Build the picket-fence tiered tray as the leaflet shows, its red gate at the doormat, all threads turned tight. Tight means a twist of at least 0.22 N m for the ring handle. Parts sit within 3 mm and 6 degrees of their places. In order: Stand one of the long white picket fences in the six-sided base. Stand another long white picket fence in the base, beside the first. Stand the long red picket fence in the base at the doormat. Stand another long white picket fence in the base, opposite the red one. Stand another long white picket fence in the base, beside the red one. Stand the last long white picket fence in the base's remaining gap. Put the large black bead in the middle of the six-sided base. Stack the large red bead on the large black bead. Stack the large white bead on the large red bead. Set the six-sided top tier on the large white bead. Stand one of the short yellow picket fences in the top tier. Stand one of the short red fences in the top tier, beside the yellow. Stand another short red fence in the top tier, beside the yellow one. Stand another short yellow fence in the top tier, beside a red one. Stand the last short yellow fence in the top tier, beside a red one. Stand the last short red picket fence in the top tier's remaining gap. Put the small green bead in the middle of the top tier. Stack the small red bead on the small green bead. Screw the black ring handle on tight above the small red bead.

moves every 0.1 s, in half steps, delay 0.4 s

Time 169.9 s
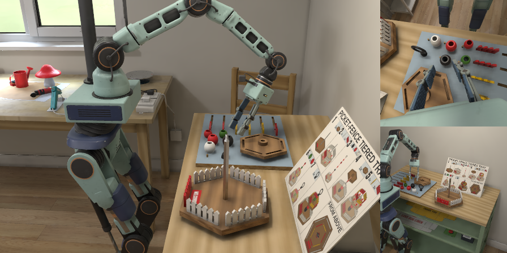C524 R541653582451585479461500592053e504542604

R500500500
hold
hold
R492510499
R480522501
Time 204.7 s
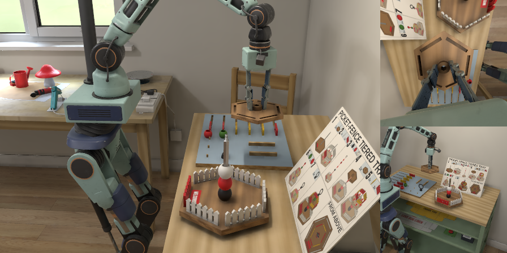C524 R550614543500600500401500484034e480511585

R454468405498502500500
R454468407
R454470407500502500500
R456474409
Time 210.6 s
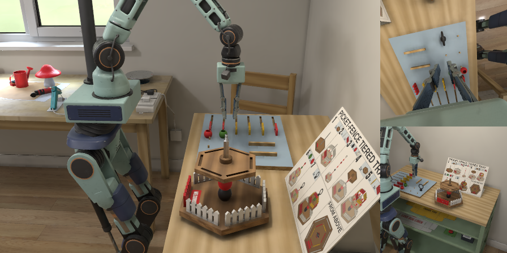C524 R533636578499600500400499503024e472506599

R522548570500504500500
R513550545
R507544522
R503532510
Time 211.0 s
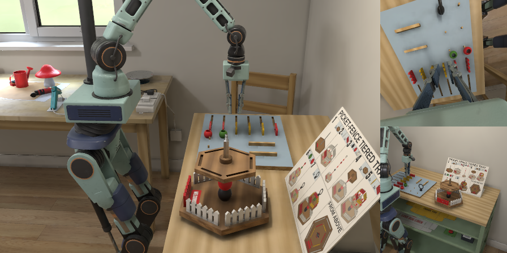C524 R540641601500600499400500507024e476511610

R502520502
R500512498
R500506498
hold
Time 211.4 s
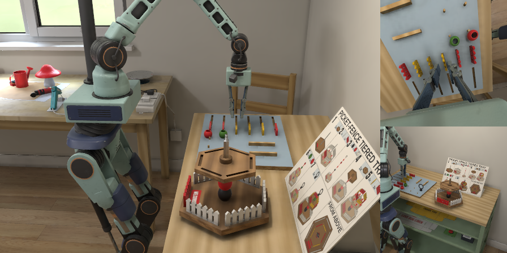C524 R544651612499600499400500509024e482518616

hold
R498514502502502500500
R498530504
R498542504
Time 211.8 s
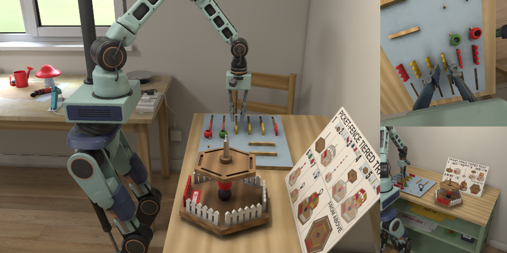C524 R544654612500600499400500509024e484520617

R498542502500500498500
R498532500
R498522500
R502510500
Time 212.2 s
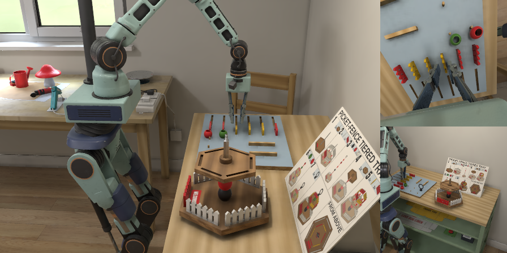C524 R544657612500600500401500510024e486522616

R502504500
R500502500
R498502500500500500476
hold
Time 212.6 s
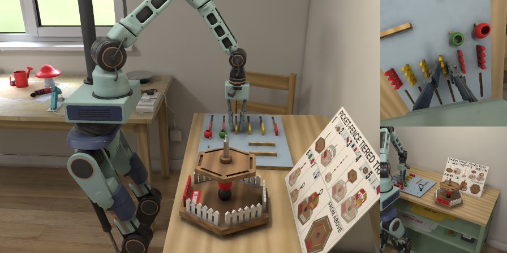C524 R543665613500600500401500510024e489525617

hold
hold
hold
hold
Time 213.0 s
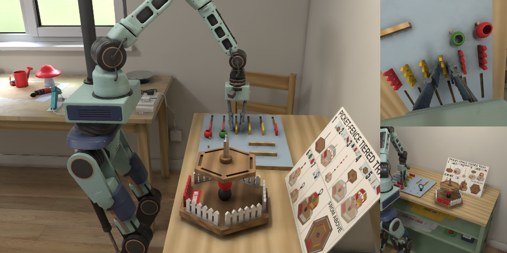C524 R543665613501600500401501510023e489526617

hold
hold
R500476500
R500452496
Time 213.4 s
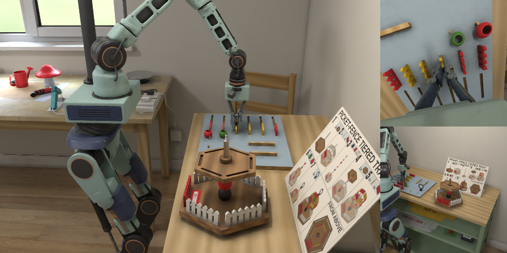C524 R543665613501600500401501510006e489526617

R493426482500496500500
R486412465500492502500
R480414441498488502500
R473430422498484500500
R468450408498480500500
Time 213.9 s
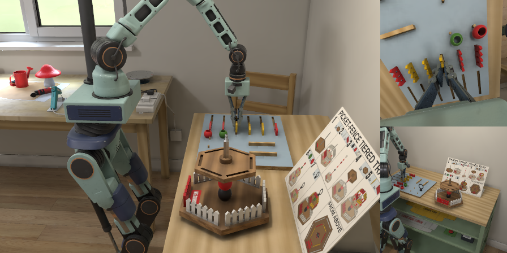C524 R543658612501600500400501510006e487523616

R464464402498478500500
R464472400498478502500
R465476396498478502500
R465478394498478500500
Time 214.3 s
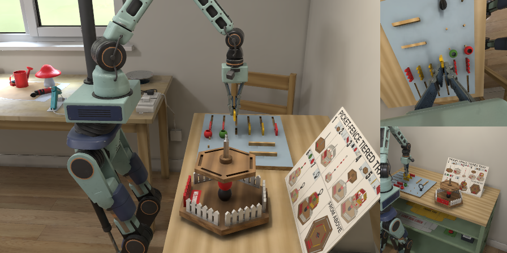C524 R539643600501600500400501501006e476511608

R465480396498480500500
R463478395498478500500
R463478395496478500500
R464478398496478500500
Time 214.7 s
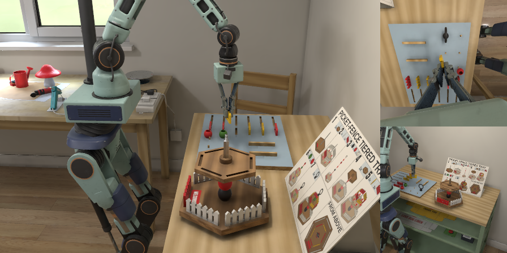C524 R531636579501600499401501484006e470504597

R465478396496478500500
R465478396498478500500
R465478396498478500500
R467478396498478500500
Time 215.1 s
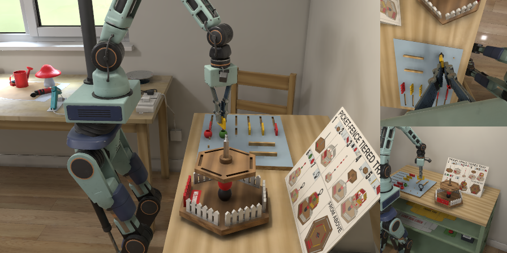C524 R522631553502600499406502467006e465501587

R467480396496478500500
R471480396496478500500
R475478394498478500500
R481478391498478500500
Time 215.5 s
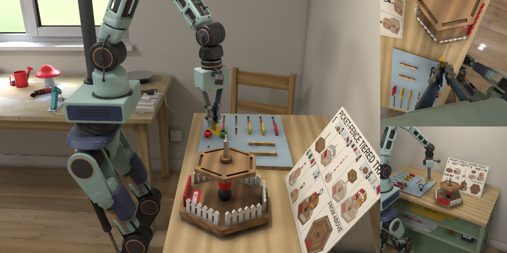C524 R514626530503600498413502451006e461500578

R489480391496478500500
R499480390496478500500
R509482392498480500500
R514494403498482498500
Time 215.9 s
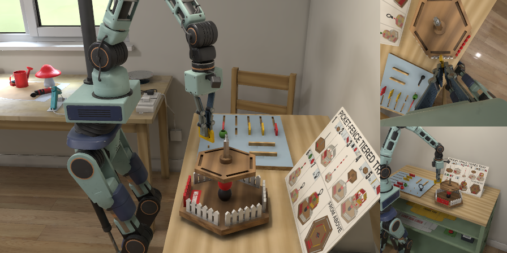C524 R508621507504600498422502438006e461502569

R516506413496484498500e527542448
R510522441496488500500
R506532468498494500500
R503530486
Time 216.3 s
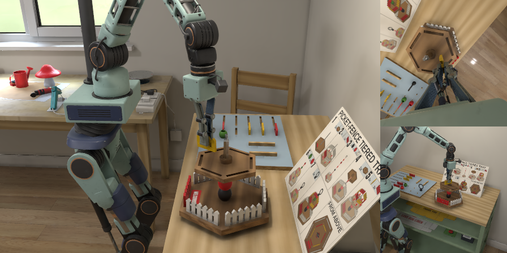C524 R508617484504600498433501426006e465508556

R502520496
R500512502
R500506502
hold
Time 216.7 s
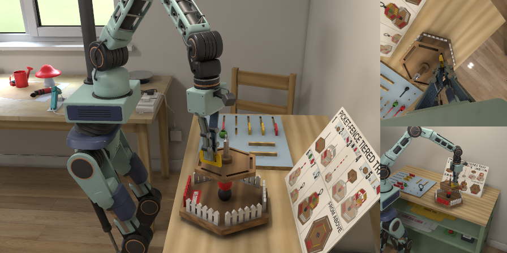C524 R510622473504600498439501421006e470516547

hold
hold
hold
hold
R500504500
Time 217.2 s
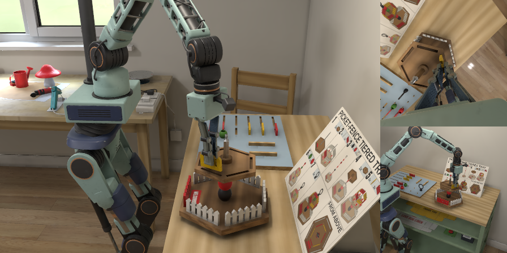C524 R510624472504600497438500421006e471517546

R502508500500500502500
R502512502
R502510502498500504500
R500510500
R500510500
R498508502
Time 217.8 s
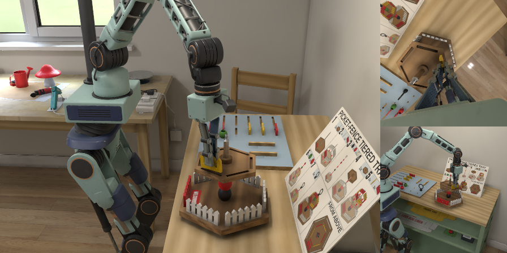C524 R510625473504600497438500421006e471518545

R496504504
R498504502502500502500
R502508498506500506500
R502510498506500506500
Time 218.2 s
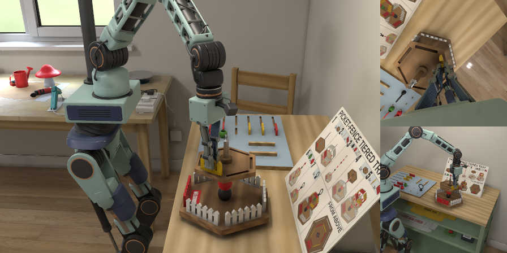C524 R510628473502600496438498421006e473519546

R502510498504502504518
R500504500502502502500
hold
hold
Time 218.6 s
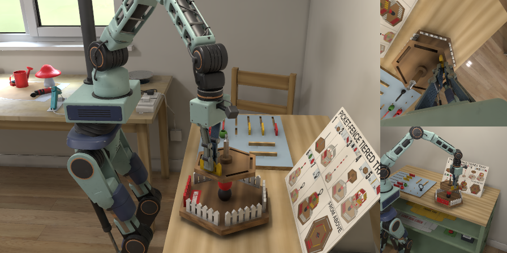C524 R510629473499600499438499421006e474520545

hold
hold
hold
hold
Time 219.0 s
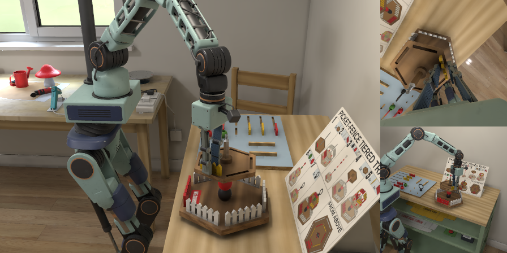C524 R510630473498600500438499422024e475522543

hold
hold
R502478500
R502452500
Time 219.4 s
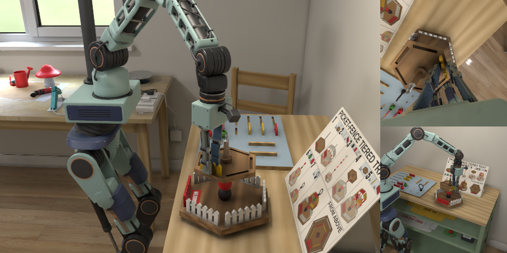C524 R510630473498600500438499422024e475522543

R499424510500502500500
R494410524500504500500
R488426555500510500500
R483456585502516500500
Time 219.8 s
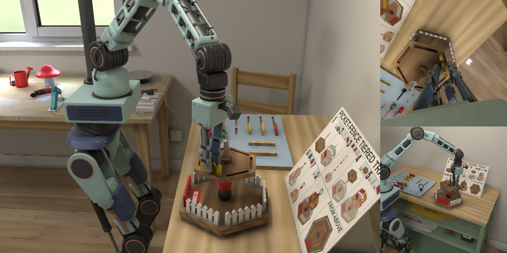C524 R511627473498600500438499422024e475521544

R481492603502520502500
R481518605500520502500
R489532608500522500500
R495532606502522500500
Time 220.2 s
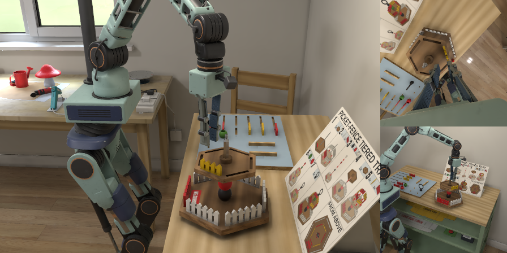C524 R509611481499600500433499425024e469513552

R501534608502522500500
R507534607502520500500
R515532605502520500500
R519532603502522500500
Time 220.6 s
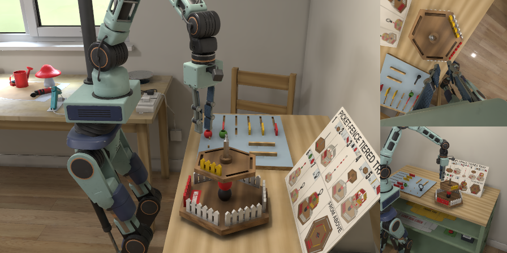C524 R506614504499600499422499437024e462503566

R523534604502522500500
R525534606502522500500
R525532604500522500500
R525532604500520500500
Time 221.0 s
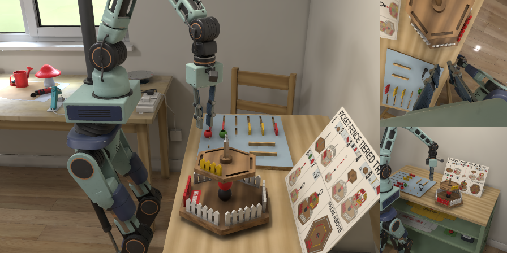C524 R508622527499600500414499450024e458499576

R525532604502520500500
R525534604502522500500
R528534602502522498500
R525534604502522498500
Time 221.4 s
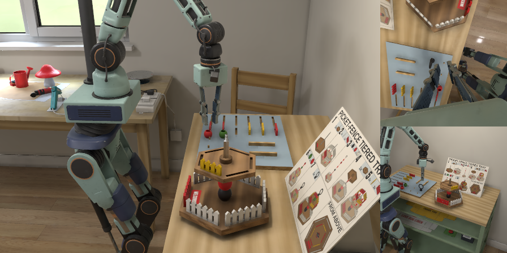C524 R514629550499600499406499465024e459499583

R525532604502522498500
R527532606500520500500
R525534604500520500500
R526534600502520498500
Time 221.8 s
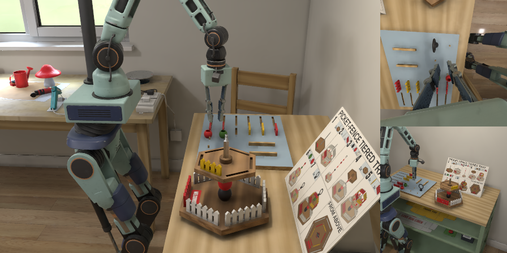C524 R520636573499600500402499480024e464501591

R524536592502520498500
R521534580500518498500
R516532563500514498500
R511526543502508500500
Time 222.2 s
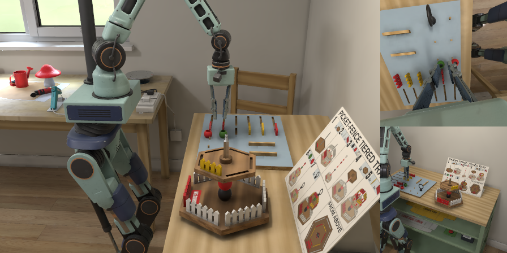C524 R525644595499600499400499496024e470505602

R507522522502504500500
R503518510
R502512504
R500506500
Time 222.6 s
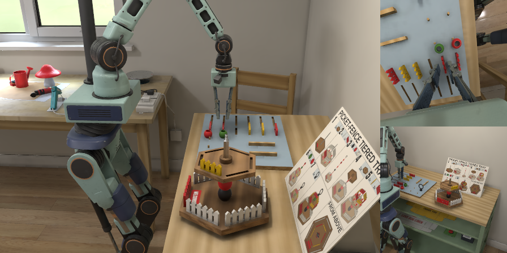C524 R529651611500600499400500508024e475511613

hold
hold
R500500500
hold
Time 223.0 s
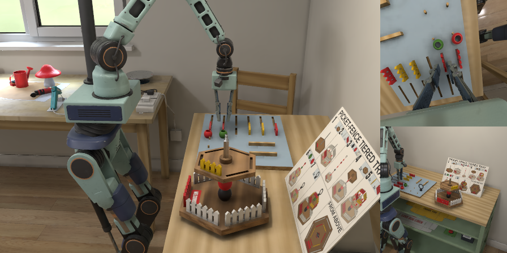C524 R530655614500600500400500509024e478514615

R500502500
R500514502
R500526502500502498500
R500536502
R498542502
R500534502
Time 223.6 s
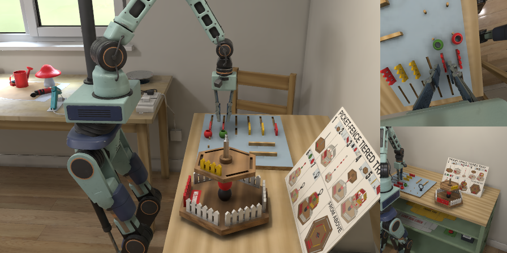C524 R530655614500600500400500509024e478514615

R500520500
R500508498
R500504500
hold
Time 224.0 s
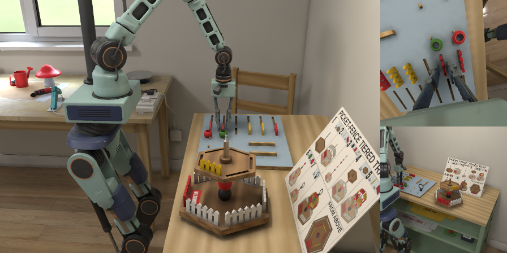C524 R530663614500600500400500509024e482518616

hold
R500500500500500500476
hold
hold
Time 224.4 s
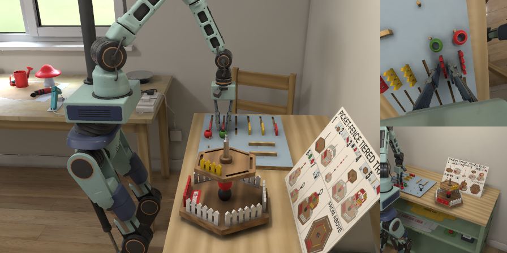C524 R530665614500600500400500509024e484520616

hold
hold
hold
hold
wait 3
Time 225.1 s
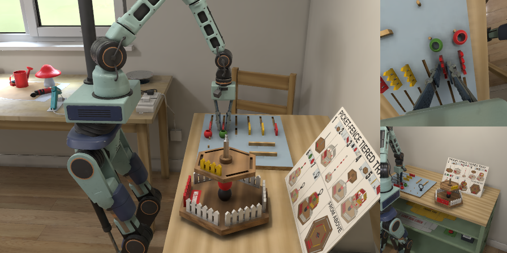C524 R530665614501600500400501509015e484520616

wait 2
R500478500
R500452496500502500500
R501426482500504500500
R504412462500508502500
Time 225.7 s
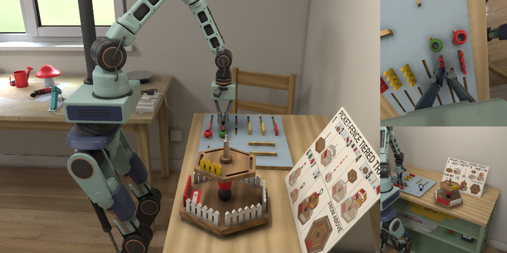C524 R530665614501600500400501509006e484520616

R506416436500514502500
R507430416500518502500
R508450402498522502500
R513464395498524502500
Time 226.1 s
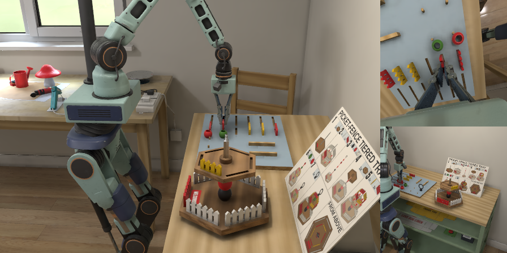C524 R530656613501600500401501511006e478514615

R513472393498524502500
R511476390498522502500
R511480388498522500500
R511480390498524500500
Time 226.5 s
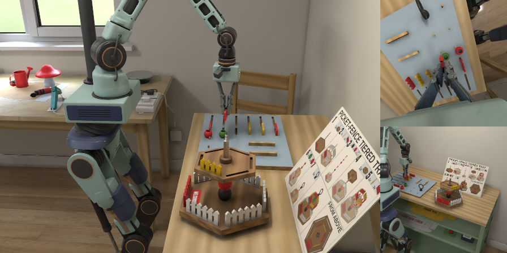C524 R532640596500600500403500524006e471507606

R511480392498524500500
R511480390498524502500
R511480390498524502500e530518472
R511478388498524500500
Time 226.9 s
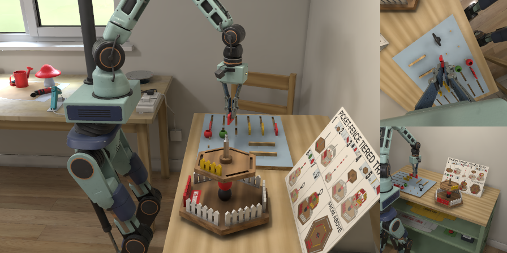C524 R534635572499600499408499540006e474507598

R511478392498524500500
R511480392498524500500
R511480388498524500500
R509478388498524500500
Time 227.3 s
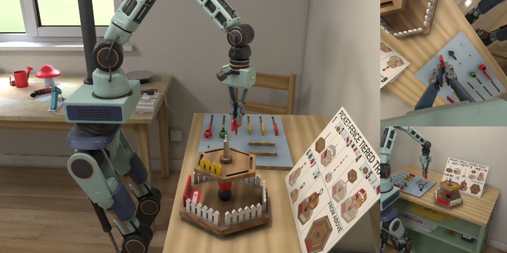C524 R536631551498600499416499555006e479510591

R505478392498522500500
R501478392498522500500
R493480389498524500500
R485480391498524500500
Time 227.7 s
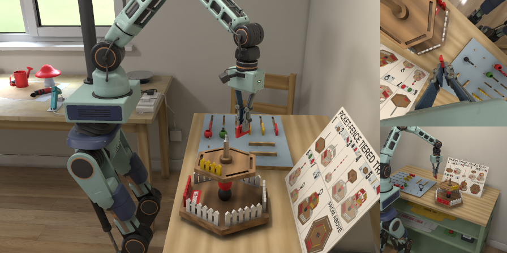C524 R538626527497600499428499569006e485515581

R475480394498524500500
R466484398498522500500
R464494406496520500500
R467506420498518500500
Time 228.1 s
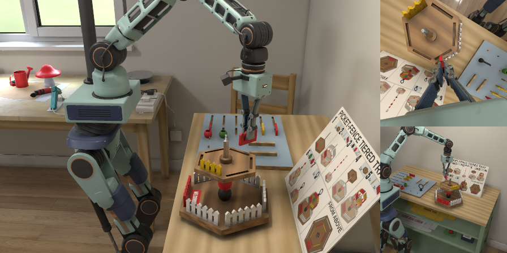C524 R538621500496600498443499582006e490523568

R475520446498512500500
R486532469498506500500
R497530490
R500522496
